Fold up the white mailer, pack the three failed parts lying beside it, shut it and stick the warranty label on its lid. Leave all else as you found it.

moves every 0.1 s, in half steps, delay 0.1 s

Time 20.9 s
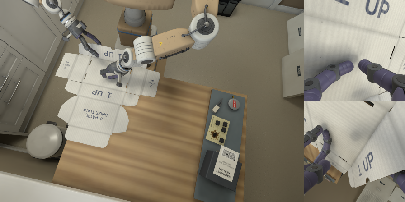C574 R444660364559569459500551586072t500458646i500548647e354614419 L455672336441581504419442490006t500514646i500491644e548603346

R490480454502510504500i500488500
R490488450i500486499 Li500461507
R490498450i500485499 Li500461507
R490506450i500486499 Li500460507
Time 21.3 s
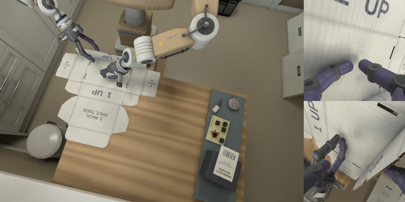C574 R441657355556571457504550587070t500458646i500545647e356611413 L455672336441581504419442490006t500514646i500491645e548603346

R490514452i500486499
R490524456i500486499 Li500459506
R492524468i500487499
Li500459506
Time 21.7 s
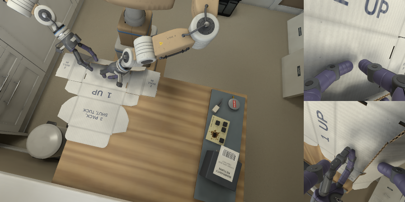C574 R440660346556571458504549587065t500458646i500540646e358613410 L455672335441581504420441490007t500514646i500490645e548603346

R498496494i500490500 L506520506i500459506
R498472508 Li500458506
R492446508i500490500
R480430499
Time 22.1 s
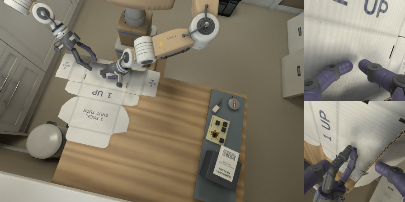C574 R439657347556571457504549587060t500458646i500535646e358612410 L455672335441580504420441490007t500514646i500490645e548603346

R478440491i500501501 Li500457506
R490470494i500507501
R500490500i500509501
Ri500507500
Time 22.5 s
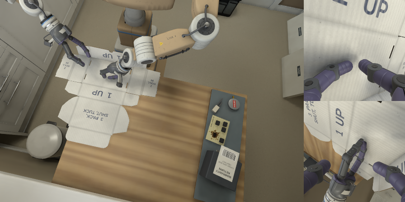C574 R435647345555571456504550587060t500458646i500535647e355605409 L455672335441581504420441490007t500514646i500490645e548603346

Li500456505
hold
hold
Li500456505
Li500456505
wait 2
R488500495510504496500t500488500i500512500 L508510506
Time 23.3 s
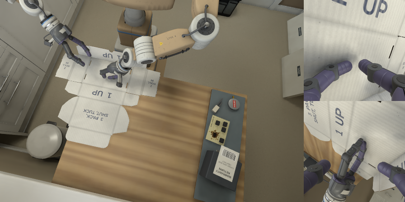C574 R435647346555571456504550587066t500458646i500541647e355605409 L455672335441580504420441490008t500514646i500489645e548603346

R471502489520508491500t500487500i500513500 L508496506i500456505
R465504490524510491500 L508484506
R467504490524510491500 L510480506504498498500
R465502490524512491500 L512488505514482499500i500471502
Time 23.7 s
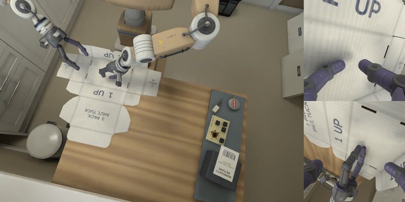C574 R430648344557573462511539591089t500447646i500552647e355604409 L454669336441581504419442490021t500514646i500476649e548602346

R465502490524512491500i500501500 L514498505524464499500i500481501
R465504490524510491500 L516506507528456499500i500489501
R465506488524510491500 L514506507530454499500i500494501
R465506488524510491500 L512506507530454499500i500498501
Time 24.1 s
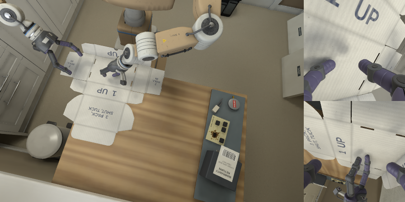C574 R422650341560575471520521596091t500446646i500554647e355602408 L456667336440580503424445465032t500514646i500465651e551603346

R467504490524510491500 L512506507528456499500i500502500
R467504490526510491500e511474475 L512504505530454501500i500505500
R465504490526510491500e513468473 L512502505530454501500i500508499
R465504490524510493500e517470469 L512500505528454499500i500512498
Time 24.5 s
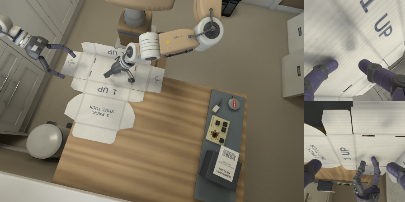C574 R415651338564574480529501596091t500445646i500554647e356599404 L458668337440580501442457431028t500514646i500469651e553607347

R467506490524510493500e522470465 L510500504528454499500i500514496
R465512490524512491500e526474459 L512504503528456501500i500511497
R466518492524512491500e534476454 L510508504526460501500i500507498
R474528493518508493500e540486456 L508516504516474499500
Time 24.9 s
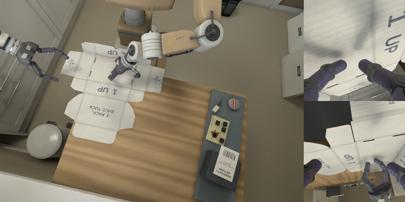C574 R407653336568573489535481592091t500445646i500554647e360593398 L460669337441581498469475408014t500514646i500483648e555611349

R480538495512506497500e538496460 L504522502
R488544501e531512472 L502524502
R494542504e523520483 L504524502
R498528502e515514489 L504522500
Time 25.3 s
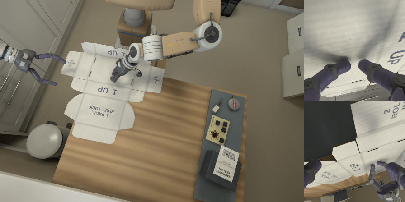C574 R402661335570571493539471588091t500445646i500554647e366592391 L461673338441581497480482404009t500514646i500488645e555613350

hold
R502500500 Li500494504
Li500493505
R502492502t500506500i500494500 L506514496i500492506
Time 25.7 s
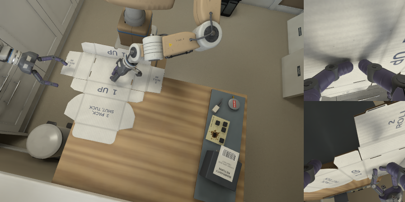C574 R401665335570571493539471588091t500445646i500554647e368594390 L461673338440580498480482404006t500514646i500491643e555614350

R502460500t500513500i500488500 L506500496
R504426502i500488500 L506482496i500491507
R510412508i500488500e471452521 L508464498i500492505
R519418519498498500500t500503500i500488500e465456530 L512452501
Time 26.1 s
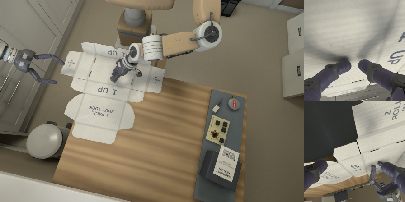C574 R401658334570571492539471587072t500456646i500544647e365590392 L461672337441581497481482404011t500514646i500486648e555613350

R546450540494494500500t500503500i500488500e460488542 L524460501i500502498
R569484553490490502500t500506500i500490500e464518548 L536476496i500504497
R579504558488490503500t500511500i500495500e470534544 L542486494i500504497
R581508560488490503500t500501500e480538535 L540488494
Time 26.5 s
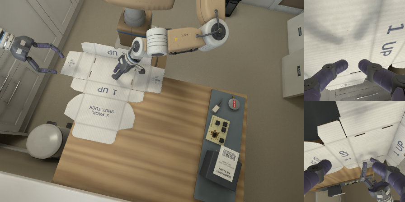C574 R409647341569572492536476590054t500461646i500531647e356587402 L466664336442581496480482404013t500514646i500484648e560609348

R581510560488490503500t500506499i500488498e487532527 L526490495
R579510560488490503500t500505500i500498500e493524516 L510496500
R579512560488490503500t500508499i500492498e496518510
R579512560488490503500t500503500i500504500
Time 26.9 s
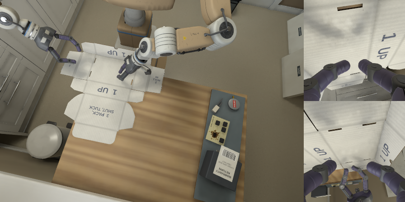C574 R426650353567573490531485594039t500468646i500524646e352593409 L471663335441581497480482404011t500514646i500486647e564608349

R579510560488490503500
R579510558488490503500i500505501
R577510558488490503500
R571510555490490502500
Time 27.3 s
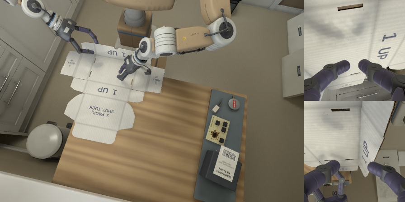C574 R442653366566574488524495597038t500472646i500527646e353597408 L471663335441581497480482404011t500514646i500486647e564608349

R544504536494494502500
hold
R502498504
hold
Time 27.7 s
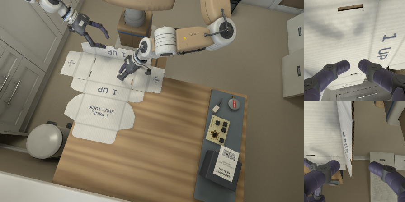C574 R452654373565575487520500598039t500472646i500528646e357600404 L471663335441581497480482404011t500514646i500486647e564608349

hold
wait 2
L504498502
hold
hold
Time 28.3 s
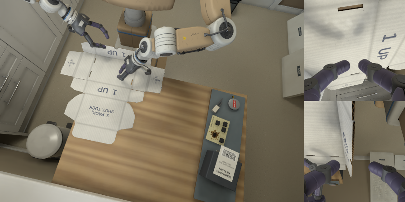C574 R452654373566574487519500598039t500472646i500528646e357600404 L471663335442581497480482404011t500514646i500486647e565608349

L500496502
hold
R506506502t500504500i500495500
R512518501
R516528499t500504500 L502498502
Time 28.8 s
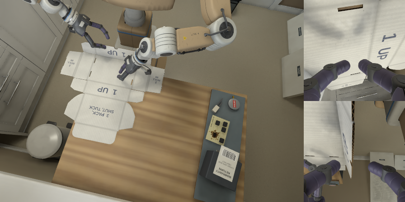C574 R453656373566574487519500598036t500473646i500526646e357601404 L471663335441581497480482404011t500514646i500486647e565608349

R520532491t500504500i500495500
R521534485t500504500i500495500
R521534483t500504500
R515524485t500504500i500495500
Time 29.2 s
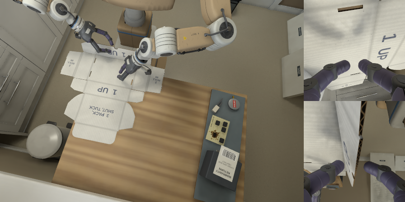C574 R457663371566574487519500598025t500479646i500520646e361606402 L471663335441581497480482404011t500514646i500486647e565608349

R508510496498500500500t500504500i500495500
Rt500504500i500495500
Rt500504500i500495500
R500496502t500504500i500495500
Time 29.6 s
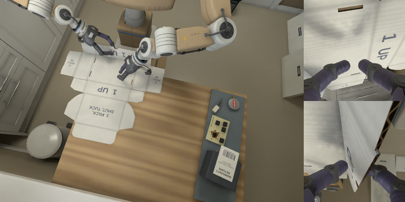C574 R458666369566574487519500598015t500483646i500515646e363609401 L471663335441581497480482404011t500514646i500486647e565608349

Rt500504500i500495500
Rt500504500i500495500
Rt500504500i500495500
R500498502t500504500i500495500
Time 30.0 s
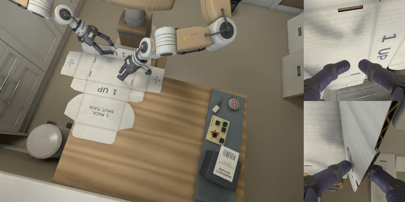C574 R458666369566574487519500598004t500488646i500509647e363609401 L471663335441581497480482404011t500514646i500486647e565608349

Rt500504500i500495500
Rt500502499i500495498
Rt500508496i500486493
Rt500514493i500478487
R496498498t500515492i500478487
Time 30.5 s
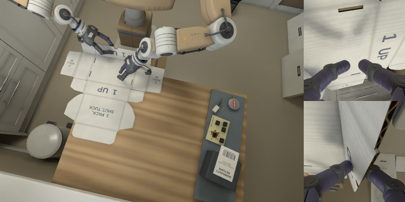C574 R458666369566574487519500598000t500491646i500506647e363609401 L471663335441581497480482404011t500514646i500486647e565608349

R488496493t500515492i500477487
R483496487500502500500t500515493
R481498485t500514493
R485498489500502500500
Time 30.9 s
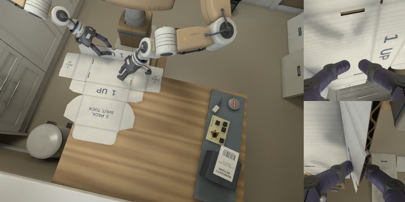C574 R455666367566574487520500598000t500492645i500506646e362608402 L471663335441581497480482404011t500514646i500486647e565608349

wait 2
R500498502
hold
Rt500507497i500488495
Rt500501500i500499500
Rt500498500i500502500
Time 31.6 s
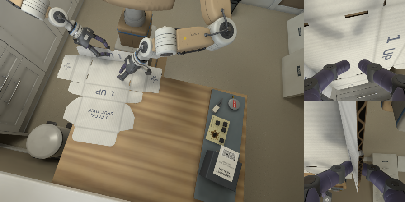C574 R454666366566574486520500598000t500491645i500506646e361607402 L471663335441581497480482404011t500514646i500486647e565608349

Rt500496500i500504500
Rt500489500i500512500
Rt500483500i500519499
Rt500489500i500515500
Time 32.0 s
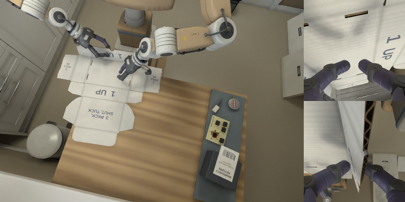C574 R454666366565574486521500598013t500483646i500513647e361607402 L471663335441581497480482404011t500514646i500486647e565608349

Rt500495500i500508500
hold
hold
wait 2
R496486508
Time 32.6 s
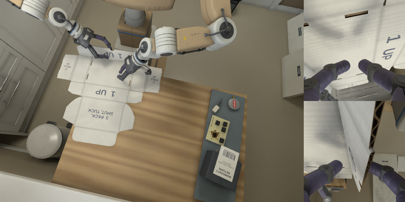C574 R454666366566574486521500598033t500475646i500525646e361607402 L471663335441581497480482404011t500514646i500486647e565608349

R485466519
R477454527
R473450529
R479460523
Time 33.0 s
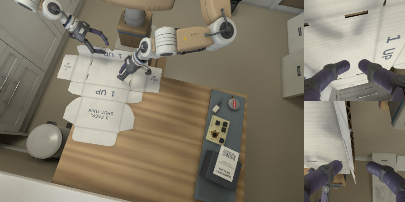C574 R450659370565574486521501598033t500475646i500525646e357604405 L471663335441581497480482404011t500514646i500486647e565608349

R493480512
R500494504
hold
hold
R494464496502500500500t500487500i500512500 L502462502
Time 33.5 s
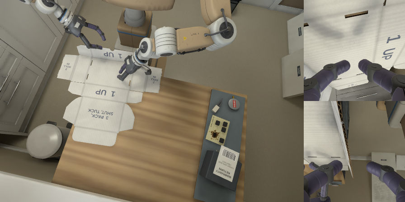C574 R448655372565574486521500598033t500475646i500525646e355601408 L471663335441581497480482404011t500514646i500486647e565608349

R483436485504502500500t500475500i500524500 L502428502
R460456464508504498500t500472500i500528500e490464504 L500418502
R437488441512506495500e492478506 L498428504
R422508430514506495500t500492500 L488486509500498500500
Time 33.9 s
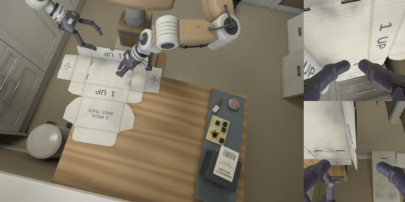C574 R444647368566574487522497597074t500453646i500544647e353595408 L471652335441581496480481404011t500514646i500486647e564602347

R425512432514506497500 L479550515502494500500
R427512433514508497500 L475578517500492500500
R425512432514508497500 L477582517500494500500
R423510432514508497500 L481574515500494500500
